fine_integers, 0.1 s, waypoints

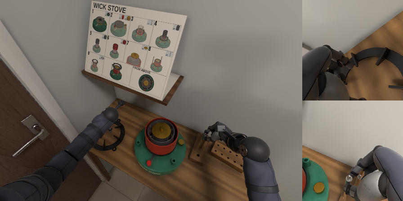R 489 -161 211, 10 47 -88, 98 -21 0, 0, tips 15 36 124, 18 57 126, 7 44 65, -9 41 57, -21 40 53. L 535 356 70, 0 0 -100, -31 -95 0, 41, tips 15 -8 125, 15 -86 126, 6 -44 74, -10 -40 66, -21 -39 60. Base. Camera 129 14 770, 68 12 -72, 18 -98 0
48863,-16095,21062,-21639,-17445,-5533,0,1475,3583,12413,1760,5708,12570,659,4380,6550,-945,4073,5749,-2135,4020,5265,53492,35552,6992,30984,-4989,68,4146,1483,-832,12457,1523,-8575,12563,613,-4380,7434,-1016,-4036,6612,-2147,-3911,5971,0,0,0

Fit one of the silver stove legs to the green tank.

50430,-14317,22324,-20780,-18276,-5304,0,1661,4948,11981,1807,4293,11998,658,4377,6355,-949,4098,5683,-2122,4077,5135,53525,35569,6958,30943,-5231,-19,4183,1485,-799,12456,1519,-8589,12572,612,-4376,7461,-1019,-4038,6620,-2133,-3857,5965,-6,-8,-10
